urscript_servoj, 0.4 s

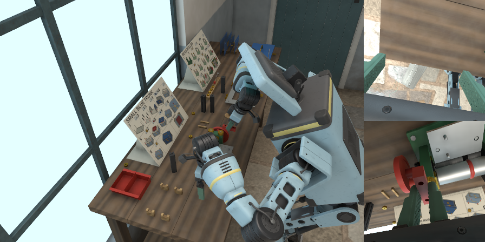R joints 148 6 -87 115 -86 94 -68, 389 36 192, 40 -3 -92, 6 100 -1, 13. L joints 155 81 -95 121 109 -110 -137, 377 404 200, -1 0 -100, 0 -100 0, 110. Torso joints 321. Base. Camera 134 1076 1083, 34 -71 -62, -92 -38 -7
servoj([2.5847, 0.1060, -1.5129, 2.0091, -1.5016, 1.6412, -1.1794]) # right
rq_move(226) # right
servoj([2.6966, 1.4151, -1.6583, 2.1031, 1.8958, -1.9223, -2.3982]) # left
rq_move(1) # left
set_torso([0.321])
set_base([0.000, 0.000, 0.0000])

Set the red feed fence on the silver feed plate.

servoj([2.5014, -0.0550, -1.6119, 1.9158, -1.6410, 1.5571, -1.1847]) # right
rq_move(255) # right
servoj([2.6975, 1.4109, -1.6584, 2.1034, 1.8941, -1.9234, -2.3941]) # left
